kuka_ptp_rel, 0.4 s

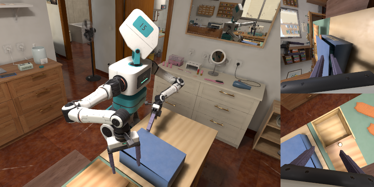R joints 101 96 -83 97 -90 100 -136, 357 -571 232, 14 -2 -99, -68 -73 -8, 104. L joints 63 22 -97 122 24 -30 -44, 294 -190 135, 11 -90 -42, -17 40 -90, 27. Torso joints 350. Base. Camera 625 -1032 924, -38 78 -50, 88 47 6

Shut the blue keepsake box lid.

L: PTP_REL {A1 0.59, A2 3.14, A3 -0.52, A4 1.69, A5 0.43, A6 1.45, A7 -0.37}
